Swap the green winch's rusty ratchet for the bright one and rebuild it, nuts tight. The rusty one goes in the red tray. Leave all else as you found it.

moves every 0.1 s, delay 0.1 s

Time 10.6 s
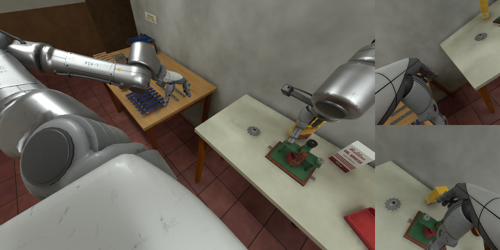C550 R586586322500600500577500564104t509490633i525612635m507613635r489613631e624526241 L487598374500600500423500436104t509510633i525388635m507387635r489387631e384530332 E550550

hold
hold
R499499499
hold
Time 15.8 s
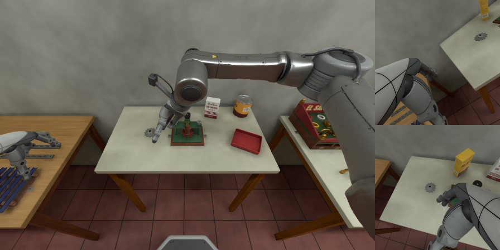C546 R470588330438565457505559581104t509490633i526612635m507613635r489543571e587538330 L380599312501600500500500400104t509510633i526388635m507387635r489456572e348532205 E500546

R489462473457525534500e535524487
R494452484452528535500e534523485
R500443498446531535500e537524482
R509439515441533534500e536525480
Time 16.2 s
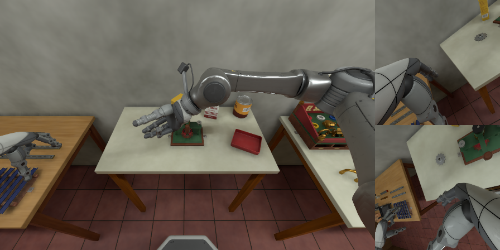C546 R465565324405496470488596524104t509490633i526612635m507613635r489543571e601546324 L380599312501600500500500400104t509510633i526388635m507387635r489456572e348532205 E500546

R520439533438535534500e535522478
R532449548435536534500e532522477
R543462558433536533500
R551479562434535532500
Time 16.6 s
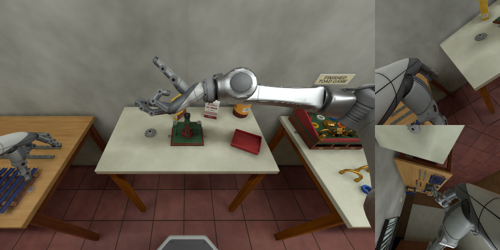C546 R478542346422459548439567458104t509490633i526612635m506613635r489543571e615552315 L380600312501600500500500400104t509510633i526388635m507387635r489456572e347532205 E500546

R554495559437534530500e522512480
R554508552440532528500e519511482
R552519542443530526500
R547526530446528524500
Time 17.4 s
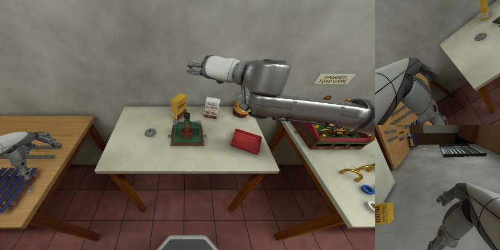C546 R518564375490565575410462520104t509490633i526612635m507613635r489543571e628554303 L380600312501600500500500400104t509510633i526388635m507387635r489456572e347532205 E500546

R525533483463521510500
R522531479466519507500e504493496
R519527476469517504500e502495498
R517523475473516503500e503497497
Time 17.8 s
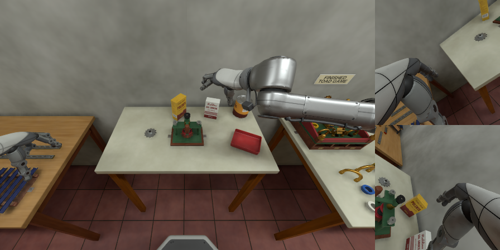C546 R528578365497594535426474562104t509490633i526612635m507613635r489543571e631551300 L380600312501600500500500400104t509510633i526388635m507387635r489456572e347532205 E500546

R514519475477514501500
R512516477481511500500
R510512481485508500500
R508508485489506499500e501499499
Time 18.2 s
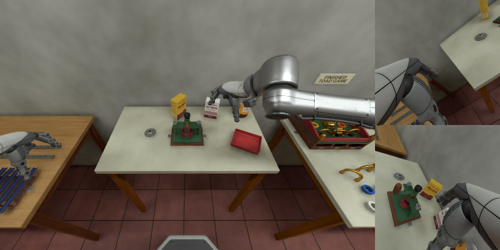C546 R533586354499600507439494579104t509490633i526612635m507613635r489543571e632549299 L380600312501600500500500400104t509510633i526388635m507387635r489456572e347532205 E500546

R506504490493505499500
R503502494
R501500497499500500500
hold
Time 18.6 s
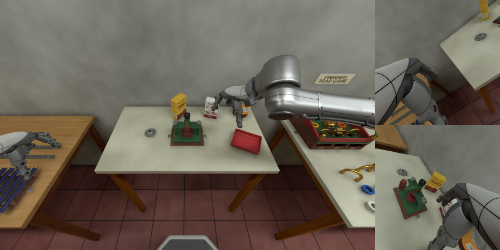C546 R535588351500600500442500582104t509490633i526612635m507613635r489543571e633549298 L380600312501600500500500400104t509510633i526388635m507387635r489456572e347532205 E500546

R500499500500500500500
hold
R501500499
hold
L501499500
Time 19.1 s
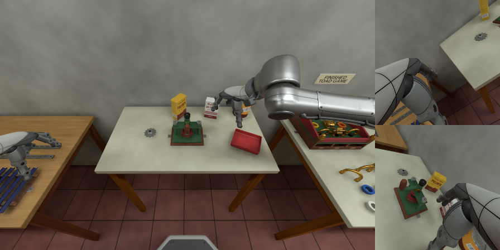C546 R535588352500600500442500582104t509490633i526612635m507613635r489543571e632549298 L380600312501600500500500400104t509510633i526388635m507387635r489456572e347532205 E500546

L502500501501500499500e499505502
L502501502501499498500e498509501
L502501502e498510503
L503501503501499498500e498511503
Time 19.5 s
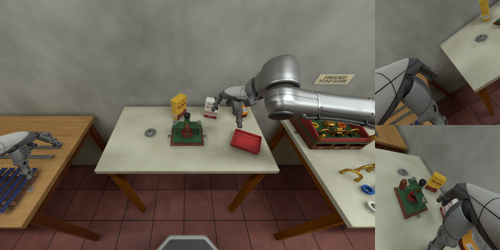C546 R535588352500600500442500582104t509490633i526612635m507613635r489543571e632549298 L381600313502600500501500400104t509510633i526388635m507387635r489456572e347535206 E500546

L505502504501499497500e498514505
L507502506501500497500e497515507
L508503507501500497500e497519508
L509504508501500496500e497521509
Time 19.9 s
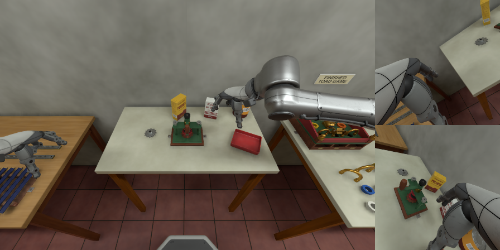C546 R535588352500600500442500582104t509490633i526612635m507613635r489543571e632549298 L383602316507600502502502400104t509510633i526388635m507387635r489456572e346542208 E500546

Re500501500 L512504510501500495500e497522511
Re500500500 L514503512502501496500e497522514
L517503513502502496500e498525518
L520503515501502495500e498526521
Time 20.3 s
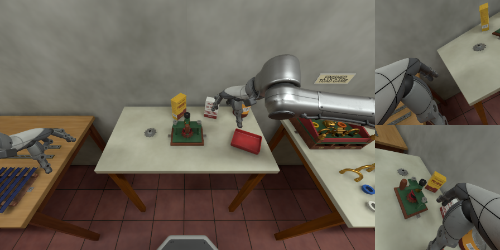C546 R535588352500600500442500582104t509490633i526612635m507613635r489543571e632549298 L390604322513599503500503400104t509510633i526388635m507387635r489456572e345552214 E500546

L523503516501503494500e499525524
L526501517501504495500e499524526
L529500518501505496500e500523531
L532499519501506496500e501522534
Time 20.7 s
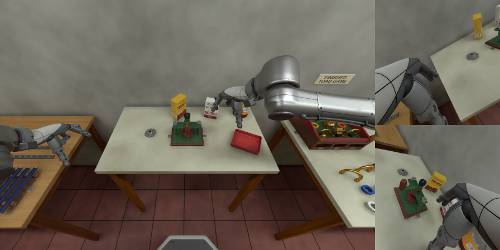C546 R535588351500600500442500582104t509490633i526612635m507613635r489543571e632549298 L401605329520598503495504400104t509510633i526388635m507387635r489456572e344562225 E500546

L534498519501506496500e503519538
L536496519501507496500e504517539
L537494518501508497500
L538492517500509498500
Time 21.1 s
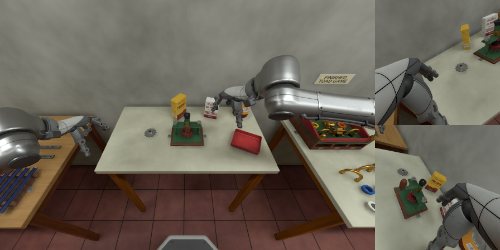C546 R535588351500600500442500582104t509490633i526612635m507613635r489543571e632549298 L416604338525597501484505401104t509510633i526388635m507387635r489456572e346569242 E500546

L539491516500509499500e508506545
L540490514501509500500e509501545
L539489512501509501500e510500543
L537488510501509502500e512497543
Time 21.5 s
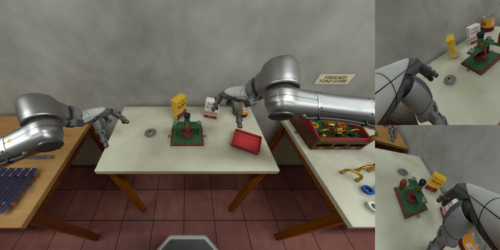C546 R535588351500600500442500582104t509490633i526612635m507613635r489543571e632549298 L433601344524597498471505404104t509510633i526388635m507387635r489456572e349570261 E500546

L535488509501509503500e512493541
L533488508502509504500e512488539
L530488506502509505500e513486537
L528488505502508505500e513485534
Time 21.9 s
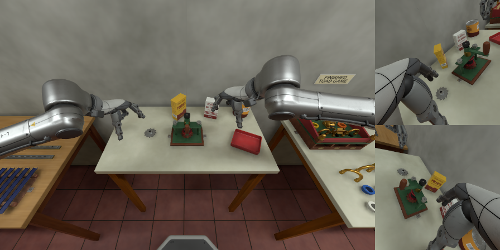C546 R535588351500600500442500582104t509490633i526612635m507613635r489543571e632549298 L447596348517598497458504409104t509510633i526388635m507387635r489456572e354565278 E500546

L525488504501507505500e513484531
L522489502501506505500e512483527
L519490501502505505500e511483523
L516491501502505505500e510483520
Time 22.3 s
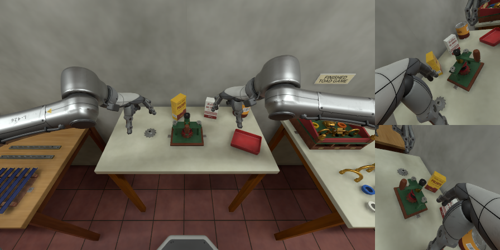C546 R535588351500600500442500582104t509490633i526612635m507613635r489543571e632549298 L456592350509600497449502414104t509510633i526388635m507387635r489456572e360558290 E500546

L513491501502505504500e510485517
L511492501501504504500e509487515
L509494500501503504500e507490512
L507495500501502503500e507492510
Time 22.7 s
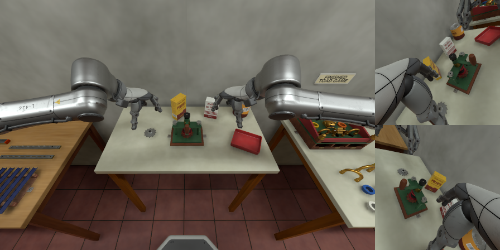C546 R535588351500600500442500582104t509490633i526612635m507613635r489543571e632549298 L461589351502600499444500417104t509510633i526388635m507387635r489456572e364551296 E500546

L505496499501501502500e505494507
L503497499e503495504
Le502500502
hold
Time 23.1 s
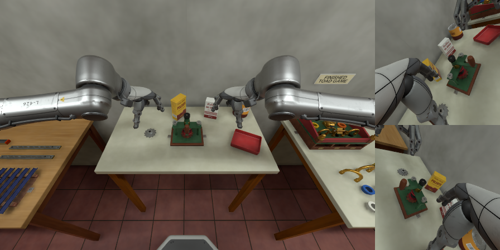C546 R535589351500600500442500582104t509490633i526612635m507613635r489543571e632549298 L462588351500600500443500418104t509510633i526388635m507387635r489456572e365550298 E500546

hold
R500499499
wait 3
L499498498
hold
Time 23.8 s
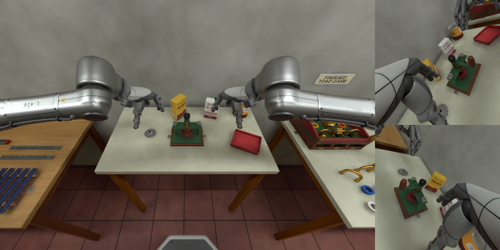C546 R535589351500600500442500582104t509490633i526612635m507613635r489543571e632549298 L462588351500600500443500418104t509510633i526388635m507387635r489456572e365550298 E500546

hold
hold
L503500500500505500500t501496501i500503501m500502500
L507500502500509500500t501492501i500507501m500506500
L510500504501510500500t502490500i500510500m500509500
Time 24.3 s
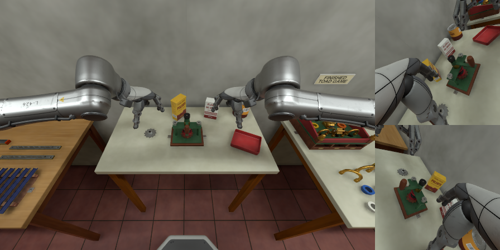C546 R535589351500600500442500582104t509490633i526612635m507613635r489543571e632549298 L463588351500600500439500420103t509508634i526389635m507388635r489456572e365550299 E500546

L512500505501510500500t502490500i500510500m500511500
L515500506500511500500t502490500i500509499m500511500
L518500508500511500500t502490500i500509500m500511500
L520501508500510500500t502489500i500510500m500511500
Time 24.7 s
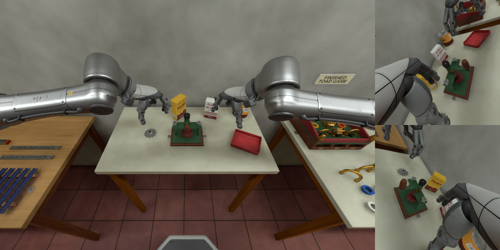C546 R535589351500600500442500582104t509490633i526612635m507613635r489543571e632549298 L469589354500600500427500431076t511495634i526403635m506402635r489456572e370551304 E500546

L520501508500510500500t502489500i500511500m500511500
L520502509500510500500t502490500i500511500m500511500
L520502509501510500500t502491500i500511500m500511500
L520502509501510500500t500498500i500502500m500502500
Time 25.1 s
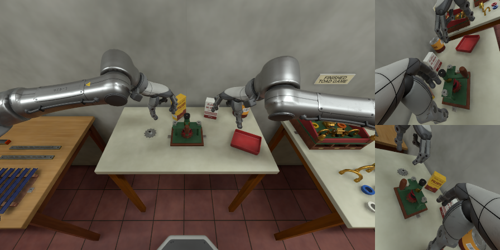C546 R535589351500600500442500582104t509490633i526612635m507613635r489543571e632549298 L478590358499600500418499443049t513482634i526416636m506416635r489456572e377552311 E500546

L520502509500511499500t501483497i499509499m500509498r500500498
L520502509500511499500t500501500i500503500m500502500r500501500
L520503508501510500500t500499500m500503500r500500501
L520504508501510500500t500493499i500505499m500504499r500500499
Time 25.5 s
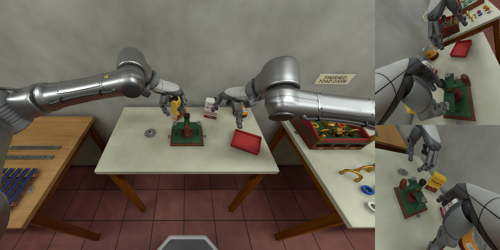C546 R535589351500600500442500582104t509490633i526612635m507613635r489543571e632549298 L486591362500600500410500457034t515474633i525424635m506423635r489457571e385553317 E500546

L519504508500510500500t500500501i500499500m500500501r500499500
L518506508500510500500m500499501
L516507507500510500500t499506501r500500501
L512507505501510499500i500499500
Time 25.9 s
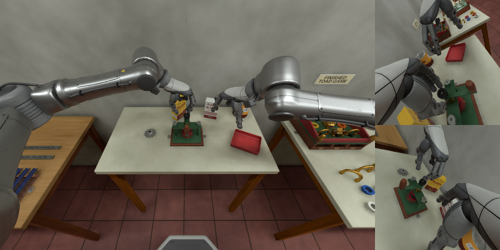C546 R535589351500600500442500582104t509490633i526612635m507613635r489543571e632549298 L495594366499600500404499472035t514474634i525423635m506423636r489456571e394554322 E500546

L508508503501510499500
L503511501500506500500
L501512500
L499509499
